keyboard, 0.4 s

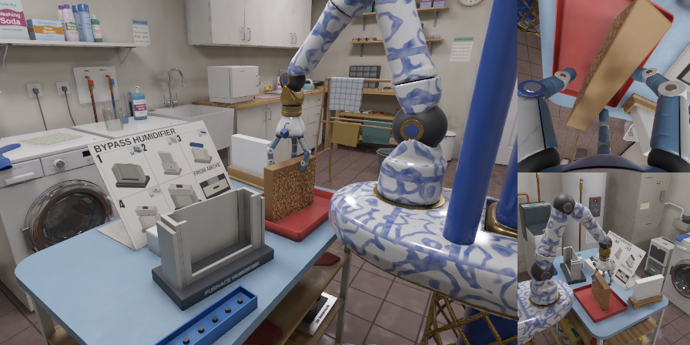R 96 309 936, 0 100 0, -68 0 73, 89, tips 0 -53 147, 45 27 147, -45 27 147. Base. Camera 1294, 0 34 94, 100 1 0

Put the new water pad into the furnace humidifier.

> a1 r25 w1 z2
